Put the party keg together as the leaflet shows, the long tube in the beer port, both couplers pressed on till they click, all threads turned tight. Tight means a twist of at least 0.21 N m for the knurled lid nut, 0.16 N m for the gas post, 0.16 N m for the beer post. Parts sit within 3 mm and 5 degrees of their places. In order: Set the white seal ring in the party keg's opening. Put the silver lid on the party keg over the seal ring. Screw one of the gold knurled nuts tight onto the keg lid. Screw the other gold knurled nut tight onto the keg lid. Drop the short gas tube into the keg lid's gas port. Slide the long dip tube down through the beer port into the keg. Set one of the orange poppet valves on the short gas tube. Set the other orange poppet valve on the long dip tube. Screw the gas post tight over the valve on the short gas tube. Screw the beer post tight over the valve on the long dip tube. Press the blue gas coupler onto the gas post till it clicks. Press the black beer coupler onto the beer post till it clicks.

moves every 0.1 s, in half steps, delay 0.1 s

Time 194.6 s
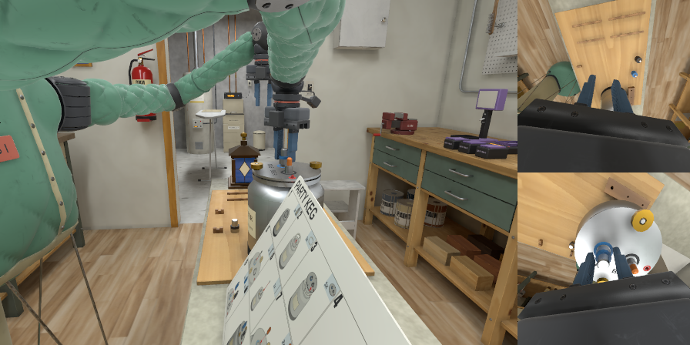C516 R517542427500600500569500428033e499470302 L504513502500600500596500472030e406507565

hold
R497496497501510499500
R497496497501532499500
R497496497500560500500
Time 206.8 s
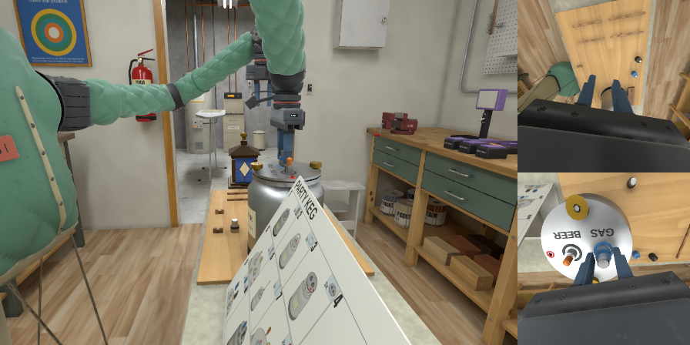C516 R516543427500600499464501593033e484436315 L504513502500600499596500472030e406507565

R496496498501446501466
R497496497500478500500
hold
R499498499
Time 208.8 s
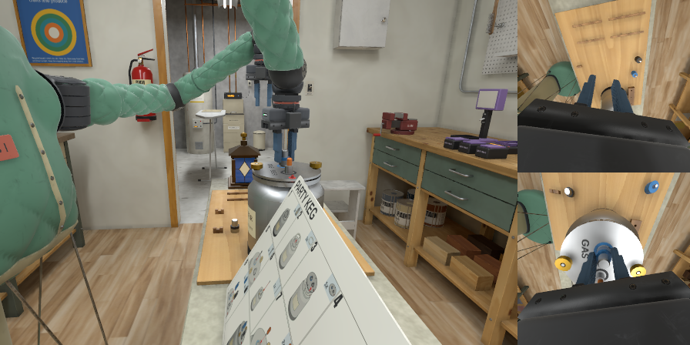C516 R516543427500600500594500535027e466415335 L504513502500600499596500472030e406506565

R497496497500548500500
R497496497500522500500
hold
hold
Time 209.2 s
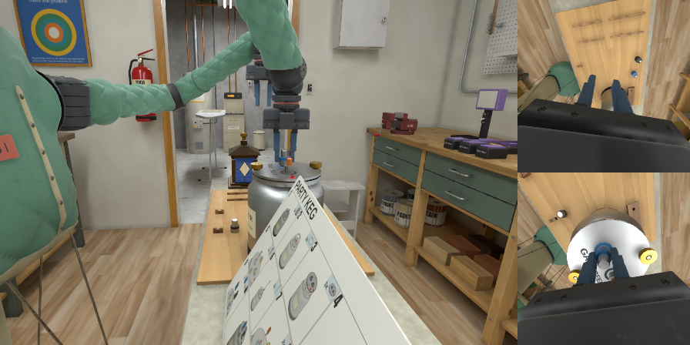C516 R516543427500600500600500497026e460411341 L504513502500600499596500472030e406506565

hold
R497496497500502500510
R497496497500502500508
hold
hold
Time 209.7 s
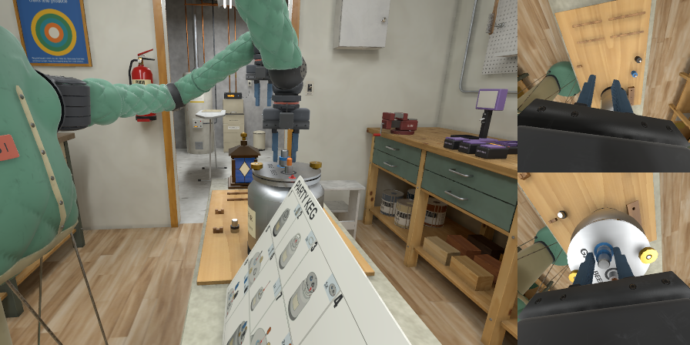C516 R516543427500600501600500497036e460411341 L504513502500600500596500472030e406506565

hold
hold
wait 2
R497486497 L495506491501492499500
R497474497 L491518481501482499500
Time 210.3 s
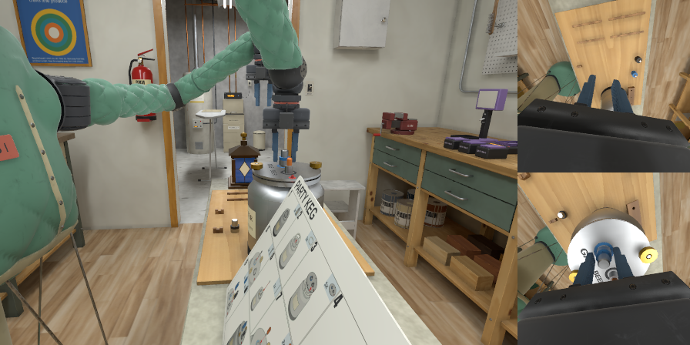C516 R516543427500600500600500496034e460411341 L504513502500600500596500473030e406506565

R497456497 L485536465500468500500
R497444494500498500500 L481554452500452500503
R495448483500496500500 L476570441500438500500
R492462467500492500500 L474580432500428500503
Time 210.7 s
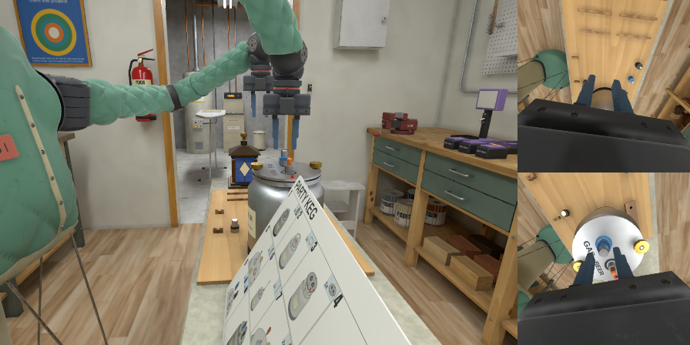C516 R516533426500600500600500497034e457407338 L501524494500600500600500503033e405508565

R490472441500486500500 L471586429500424500500
R487478420500482500500 L471588426500422500500e511512498
R482478403500478500500 L473586428500424500500
R480476391500476500500 L471586429500424500503
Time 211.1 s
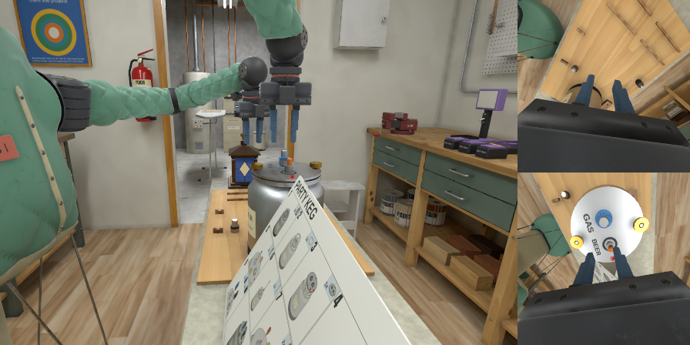C516 R514528412500600501600500509034e454403326 L495544478500600501582500557034e406511565

R480476391500474500500 L471586429499422499500
R481476393499474501500 L471586429499424499500
R480478391499474501500 L470588430500424500500
R480478391500474500500 L472588431500424500503
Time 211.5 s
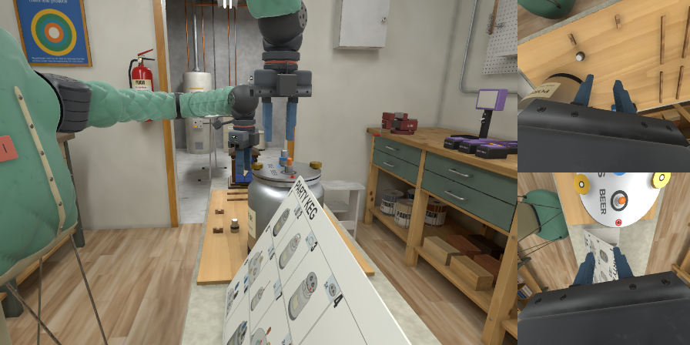C516 R510523389500600501596500528034e449399302 L488564463500600500537500593037e412516563

R480476389500474500500 L474582435500428500500
R480476389497474500500 L477570442499438499500
R480476391497474500500 L482558459499456499500e526528484
R480476394499476501500e480524394 L487550474500472500500e519520491
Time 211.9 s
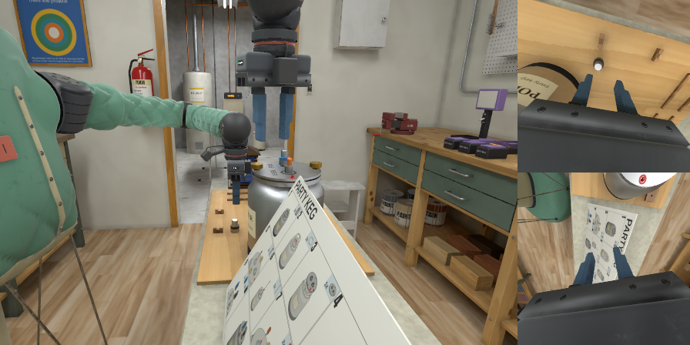C516 R505519364500600500588500547034e442399278 L483582450500600500487500599040e420525560

R482478406499478501500e496554377 L494534487500486500500
R486482416500480500500e511582366 L499520496
R490486429500484500500e514582387 L500506500
R492488443499488501500e511568417
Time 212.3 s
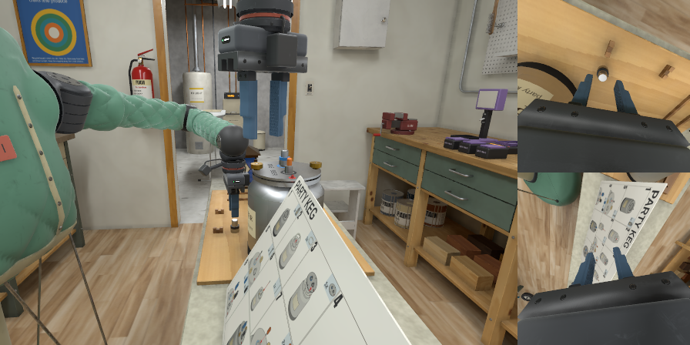C516 R502515344500600501579499561034e437409249 L482589448500600500477500597040e422528558

R492490464499492501500e512548451 L497498500
R493492480500496500500e513534470
R495496491500498500500e513518488
Re511510501
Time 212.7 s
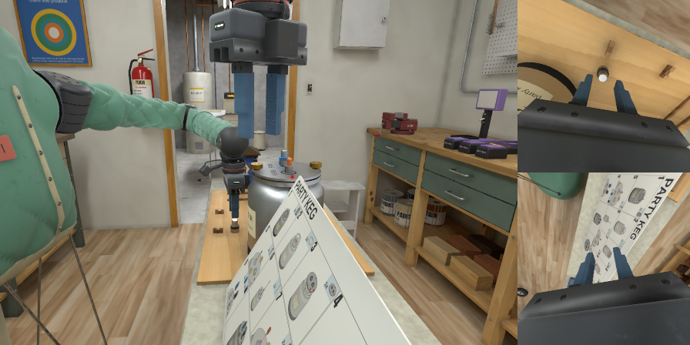C516 R500513337500600500576500565034e437420234 L482589448500600500478500597040e422528558

hold
hold
L500502497500496500500
L500508497500492500500
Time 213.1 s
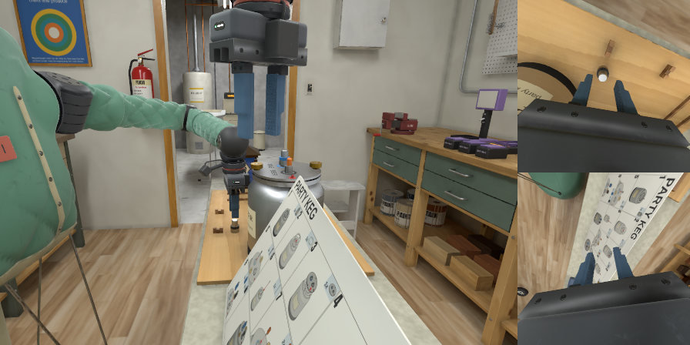C516 R501513337499600500576500565034e437421234 L482589448500600500477500597040e422528558

R497498497 L500516497501492499500
L500524497501494499500
L500534497
L500538497
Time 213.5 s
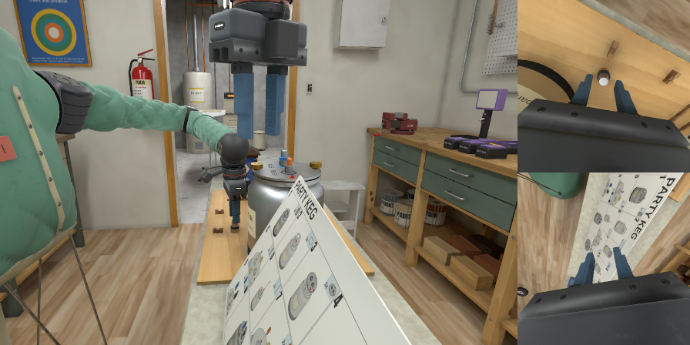C516 R500513337499600500576500565034e437421234 L482594447500600500472500596040e423530558

L497532497
L499518499
L499508499
hold
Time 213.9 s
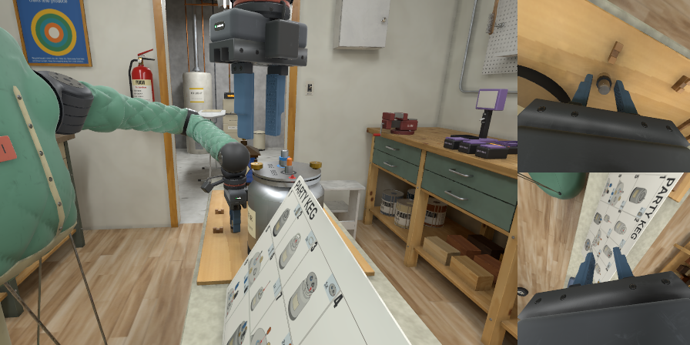C516 R501513337499600500576500565034e437421234 L483601447500600500472500596040e423532557

L497498497
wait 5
L499496501
hold
L499498499
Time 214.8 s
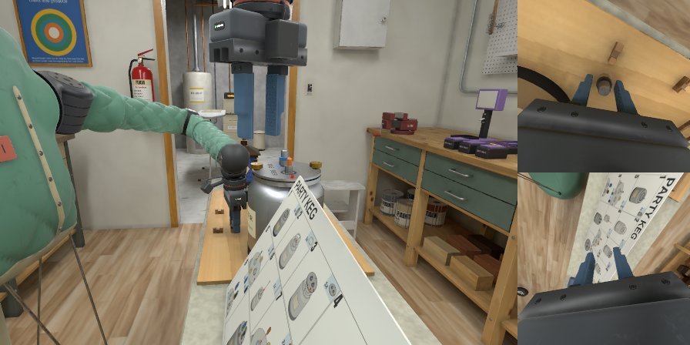C516 R501513337499600500576500565034e437421234 L482601447500600500472500596040e422533557

hold
hold
L499496499500500500460
hold
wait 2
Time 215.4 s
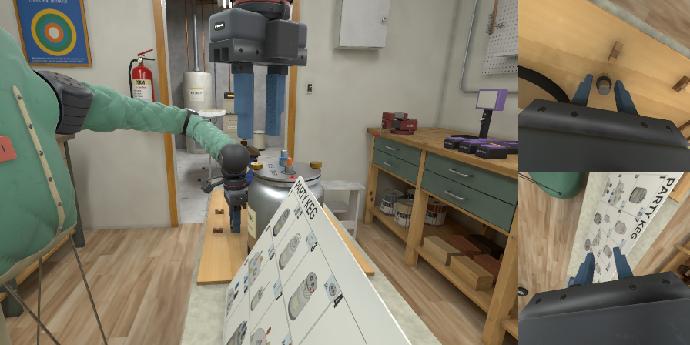C516 R501513337499600500576500565034e437421234 L483601447500600500472500596032e422533557

hold
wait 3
L499486499
L499470499500498500500
L500446497500492500500
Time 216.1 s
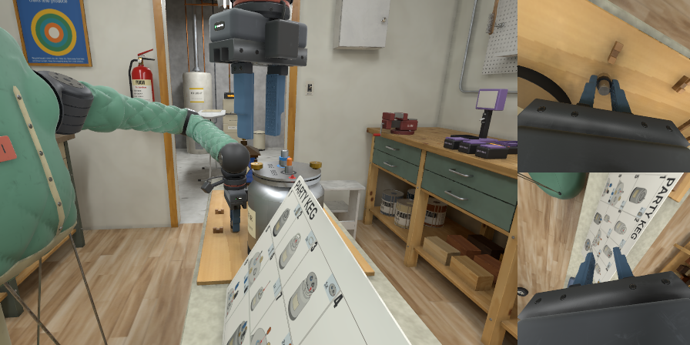C516 R501513337499600500576500565034e437421234 L483600448500600500472500596026e422532557

L502424496500482500500e511474501
L502400493500472500500
L503386492500466500500
L505382493500464500500
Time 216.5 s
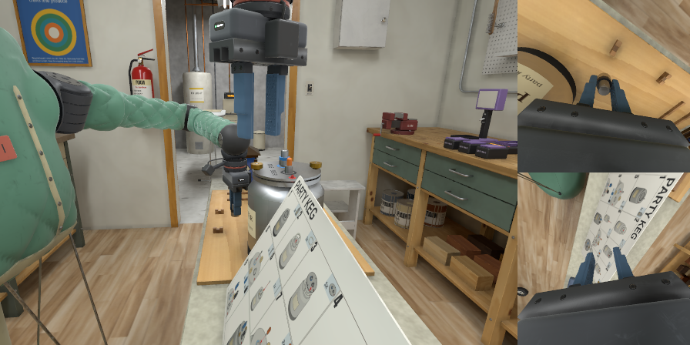C516 R500513337499600500576500565034e437421234 L483584447500600500460500592026e424527558

L505382493500464500500
L506382492501464501500
L506382489501462501500e540466485
L511384485500460500500
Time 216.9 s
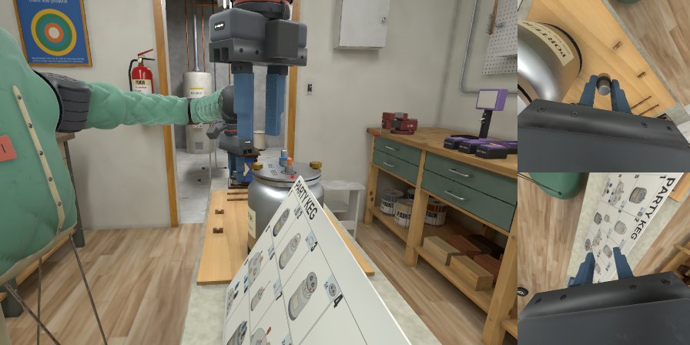C516 R500513337499600500576500565034e437421234 L484559446500600500436500577026e428520557

L518388478500460500500
L534404464500458500500
L551422449500456500500
L566450433500456500500
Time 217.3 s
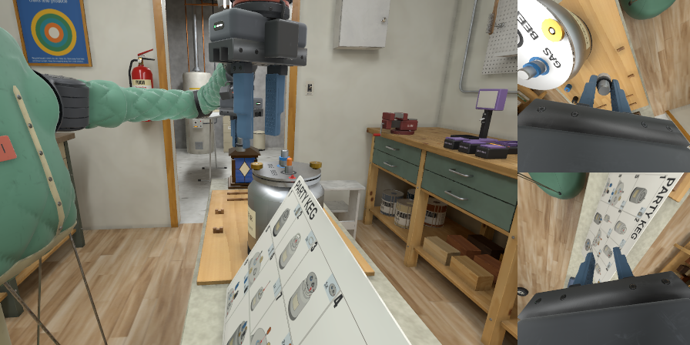C516 R500513337499600500576500565034e437421234 L489535441500600500415500553026e439513551

L573470423501458499500e603486429
Re510502505 L575486422501462499500e588458434
L570494426499466499500e567434443
L558496436499472499500e555446448
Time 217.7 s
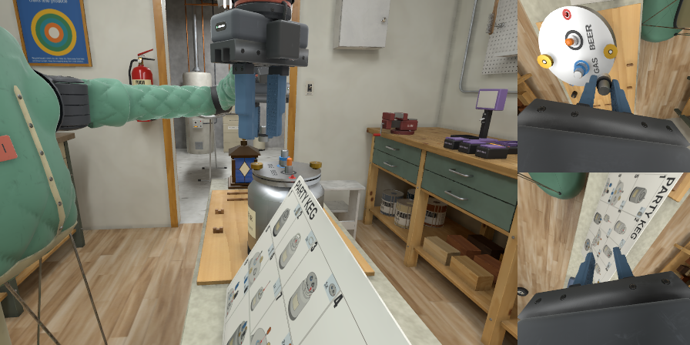C516 R501513337499600500576500565034e437421234 L505528425499600500403499524026e460507537

L548498449500478497500e545456454
L533508465500484497500e530470468
L519514480499490499500
L509518489
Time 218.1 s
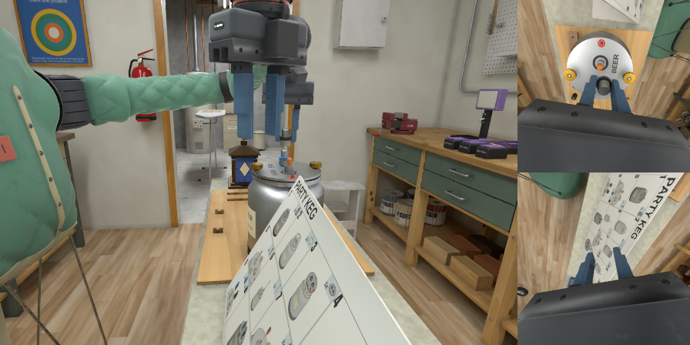C516 R500513337499600500576500565034e437420234 L516529413499600501400499506026e469496528

L501516499
L499510501
hold
hold
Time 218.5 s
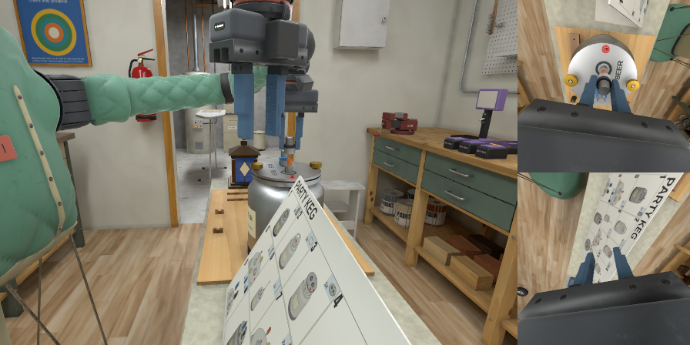C516 R501513337499600500576500565034e437420234 L518532412500600500400500504026e470497527

hold
hold
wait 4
L497500497
L497506494
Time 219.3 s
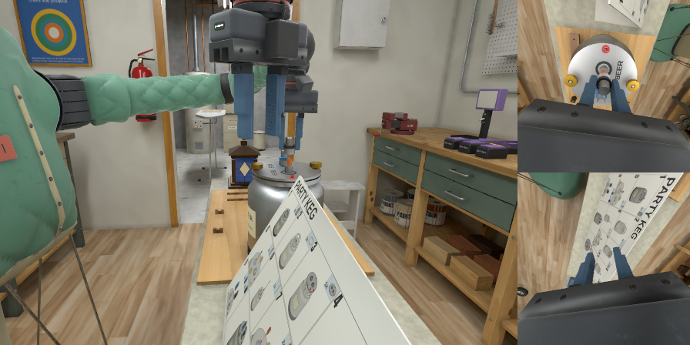C516 R500513337499600500576500565034e437420234 L518532412500600500400500504026e470497527

L499508496
L499506499
L497508500
L497512500
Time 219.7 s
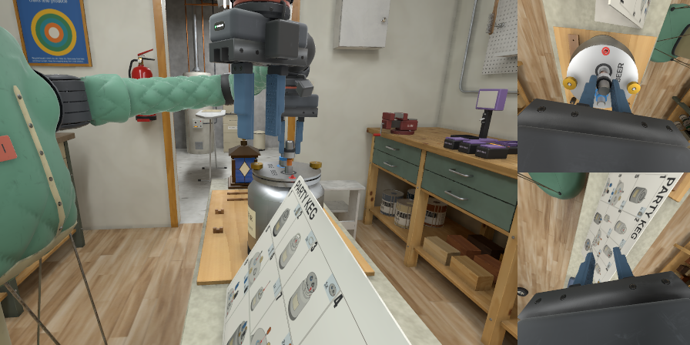C516 R501513337499600500576500565034e437420234 L518535412500600500400500504026e470498527

L499522499
L499530499
L497526500
L497516500
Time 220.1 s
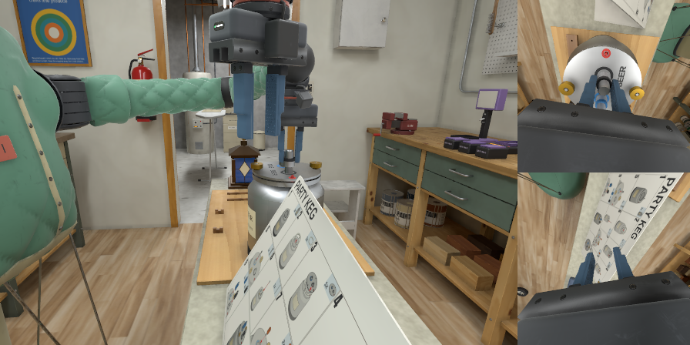C516 R500513337499600500576500565034e437420234 L518541412499600500400499504026e470501527

hold
hold
L499502499500526500500
L499502499500556500500
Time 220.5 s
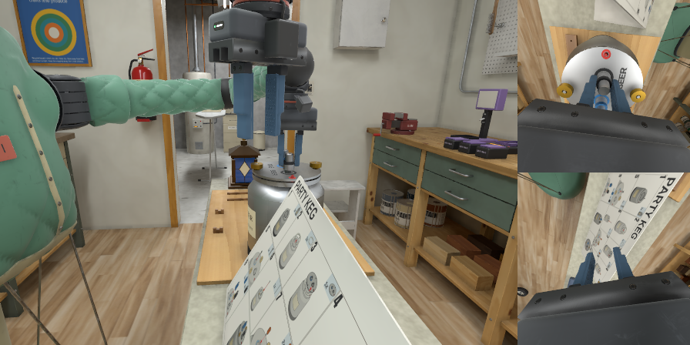C516 R500513337499600500576500565034e437420234 L518542412500600500400500507026e470502527

L499502499500580500500e506508495
L499502499500600500500
L499502499500608500500
L499502499500610500500e506510495
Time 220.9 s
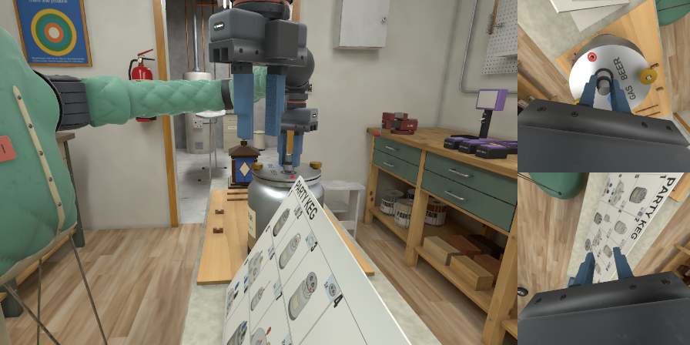C516 R500513337499600500576500565034e437421234 L518542412500600500425500566026e470503527

L499502499500608500500
L499502499500610500500
L499502499500612500500e504510496
L497502497499610501500
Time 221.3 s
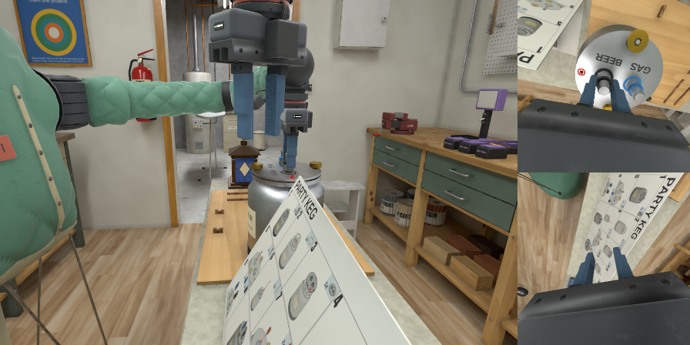C516 R500513337499600500576500565034e437420234 L518542412500600500499500600026e471505527

L497502497499608501500
L497502497500610500500
L497502497500610500500e506512495
L497502497499610501500
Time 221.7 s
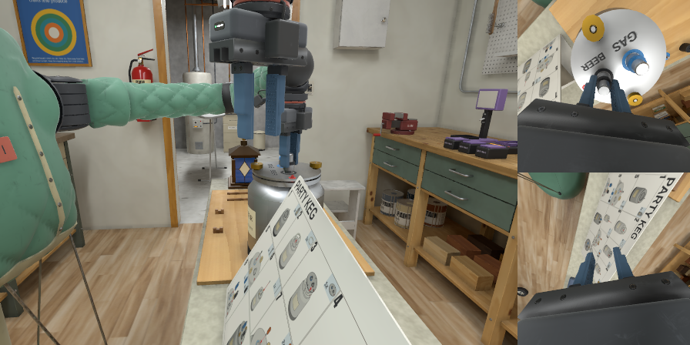C516 R501513337499600500576500565034e437421234 L518542411500600500573499568026e471506526

L496502498499608501500
L496502498500608500500e504510496
L496502498500608500500
L496502498499610501500
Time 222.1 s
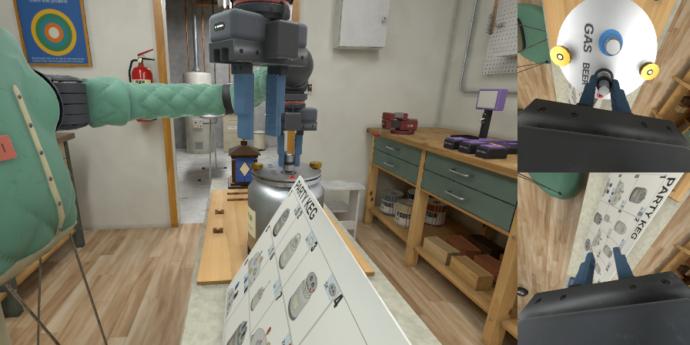C516 R501513337499600500576500565034e437420234 L518542411501600500600499494026e471507527

L496502498500610503500e506508495
L496502498501610501500
L497502500500610500500
L497502500500608500500
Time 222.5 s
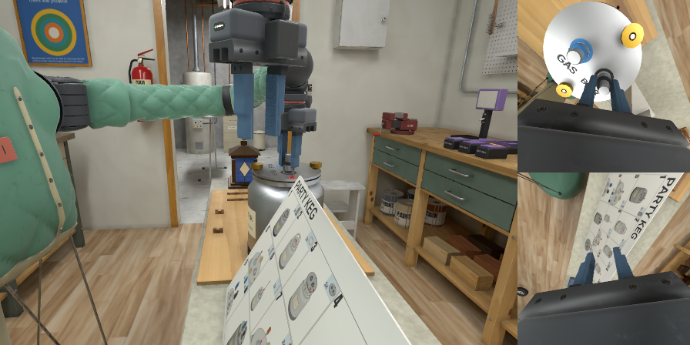C516 R500513337499600500576500565034e437421234 L518542411500600500562500421026e471508526

L497502500500608500500e503510497
L497502500499610501500
L497502500501610501500
L497502500500610500500e505506493
